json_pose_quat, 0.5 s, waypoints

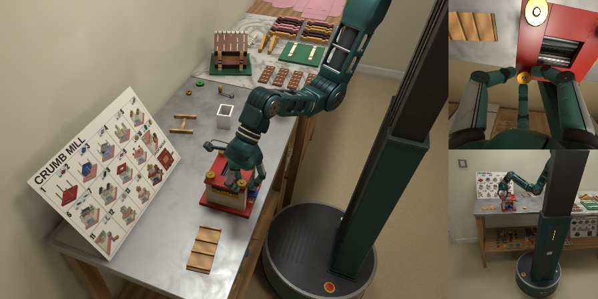R 282 387 994, 0 0 -100, -32 -95 0, 31, tips 0 -23 152, 21 12 151, -21 12 152. Base. Camera 89 965 1700, 28 -67 -69, -92 -39 0
{"arm": {"position": [0.282, 0.387, 0.994], "rotation": [0.000, -0.987, 0.162, -0.002], "gripper": 0.031, "thumb": [0.000, -0.023, 0.152], "index": [0.021, 0.012, 0.151], "middle": [-0.021, 0.012, 0.152]}, "base": [0.000, 0.000, 0.000]}

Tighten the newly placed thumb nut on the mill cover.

{"arm": {"position": [0.282, 0.385, 0.994], "rotation": [0.000, -0.999, 0.038, -0.002], "gripper": 0.033, "thumb": [0.000, -0.024, 0.152], "index": [0.021, 0.012, 0.152], "middle": [-0.022, 0.013, 0.152]}}
